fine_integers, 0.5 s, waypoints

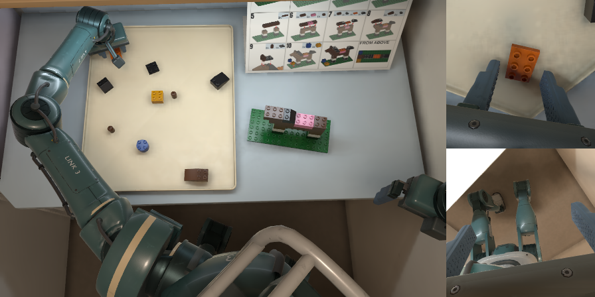R 316 -169 376, 0 0 -100, 0 -100 0, 110. L 481 624 33, 15 14 -98, -71 71 -1, 48. Base. Camera 112 84 1028, 24 12 -96, 45 -89 0
31610,-16918,37585,31412,-1,-3,11000,48097,62363,3342,-11310,27169,1097,4752,0,0,0

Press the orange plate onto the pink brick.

31586,-16949,37588,31414,-2,0,11000,48097,62347,1882,-11311,27149,1090,4752,1,0,0
